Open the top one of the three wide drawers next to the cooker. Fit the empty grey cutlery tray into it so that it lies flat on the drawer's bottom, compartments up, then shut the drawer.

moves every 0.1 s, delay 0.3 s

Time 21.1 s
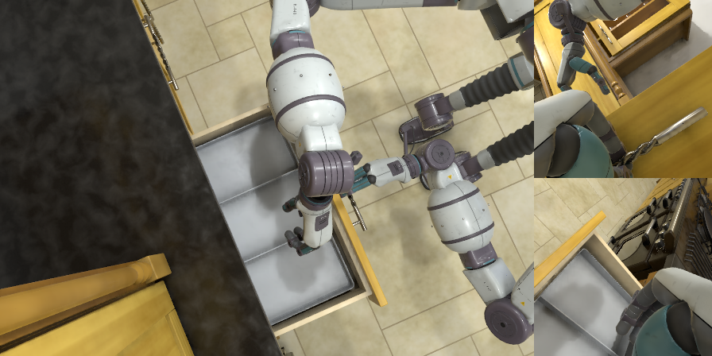C584 R516803258456589510527524407037t521529654i529587654m506587655e518780382 L551852281420550467546587518000t521448652i527435652m506437650e657847198

L449496478e477488496
L450496478e477489497
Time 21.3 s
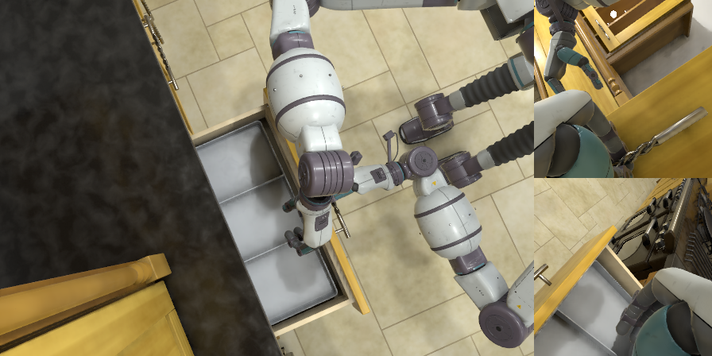C584 R516804258456589510527524407037t521529654i529587654m506587655e518780382 L538852275420550467546587518000t521448652i529436652m506437650e652844197

L451495478e477489498
L453496479e478489499
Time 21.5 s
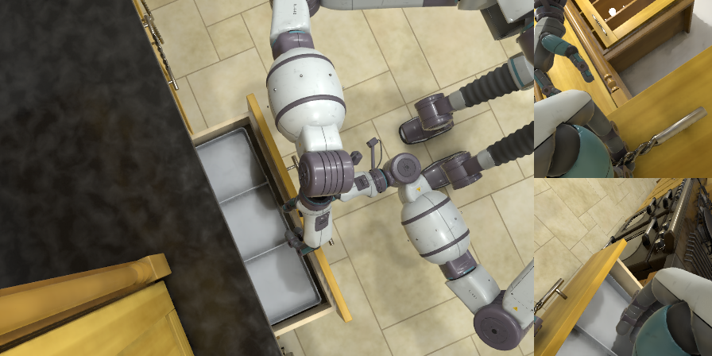C584 R516803258456589510527524407037t521529654i529587654m506587655e518780382 L527852271420550467546587518000t521448652i530436652m506437650e647842196

L455496481e478490501
L460495483t504470486e480491501
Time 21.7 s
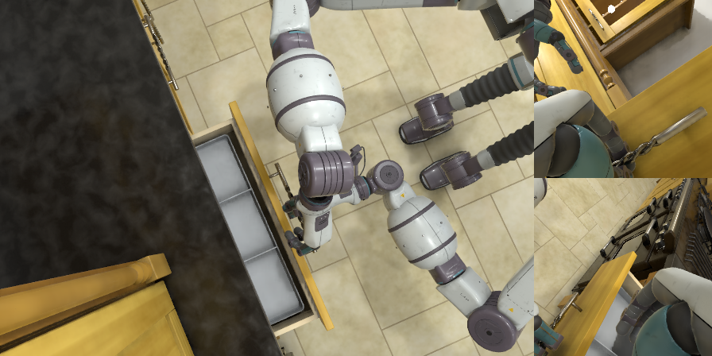C584 R516804258456589510527524407037t521529654i529587654m506587655e518780382 L516852266420550467546587518000t521448652i530436652m507437650e642840196

L464496485e482492502
L469496487e484493502
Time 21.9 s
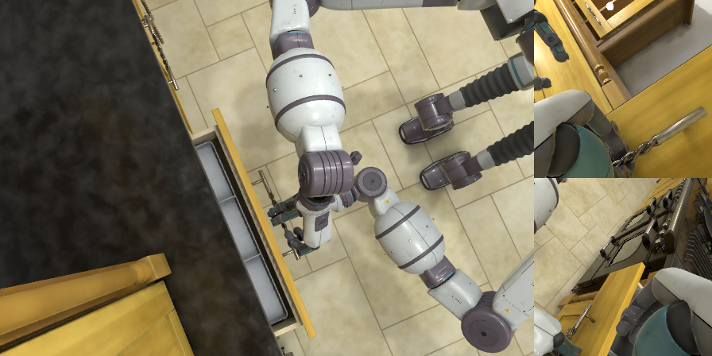C584 R516804258456589510527524407037t521529654i529587654m506587655e518780382 L505852262420549467546587518000t521448652i530436652m507437650e637838196

L474495489e486494502
L480495492e489495501
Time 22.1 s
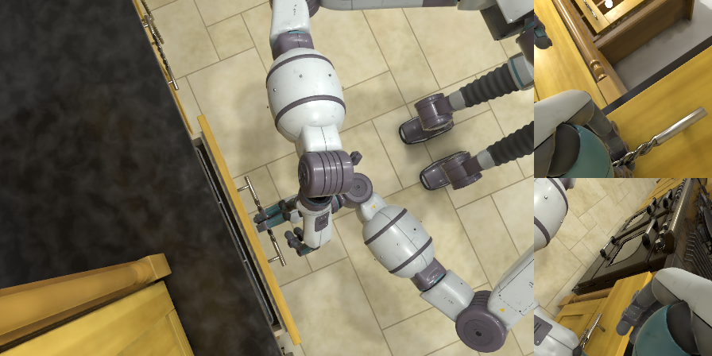C584 R516804258456589510527524407037t521529654i529587654m506587655e518780382 L497852258420550467546587518000t521448652i530436652m507437650e633836196

R501499501 L485496494e491496501
L490496496e494497501
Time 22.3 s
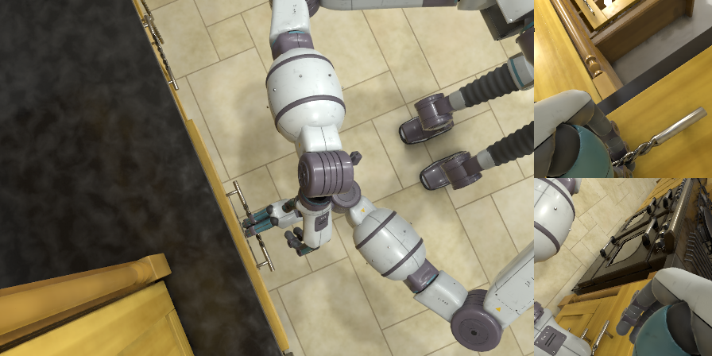C584 R516804258456589510527524407037t521529654i529587654m506587655e518780382 L490852256420550467546587518000t521448652i530436652m507437650e629835197

L494495498t503477491i499511495e496497500
L498496500t501492498i499504499m500501500
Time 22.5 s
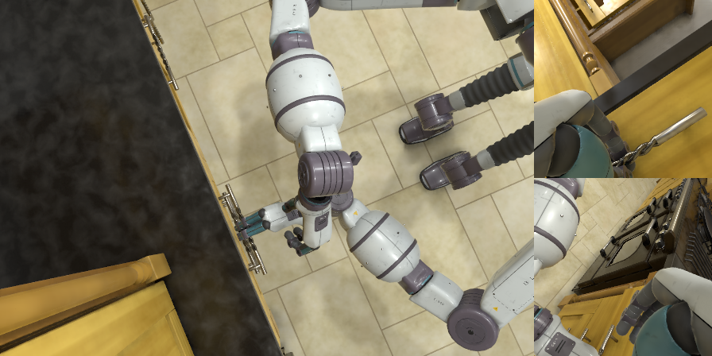C584 R516804258456589510527524407037t521529654i529587654m506587655e518780382 L486852254419550467546587518000t521448652i530436652m507437650e627834198

Lt500500499i500499500m500499500
Lt500500499
